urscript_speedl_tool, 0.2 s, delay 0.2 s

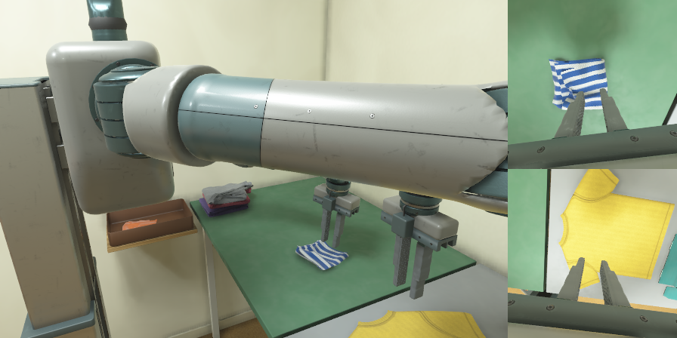R 287 442 555, 0 100 0, 40 0 -92, 31. L 217 558 917, -6 100 6, 68 9 -73, 30. Base. Camera 1414, -1 33 94, 100 3 0

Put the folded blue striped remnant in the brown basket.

speedl(in_tool([0.000, 0.000, 0.000, 0.00, 0.00, 0.00]), a=5) # right
rq_move(194) # right
speedl(in_tool([0.003, 0.006, 0.000, -0.01, 0.01, 0.05]), a=5) # left
rq_move(195) # left
set_base([0.000, 0.000, 0.00])
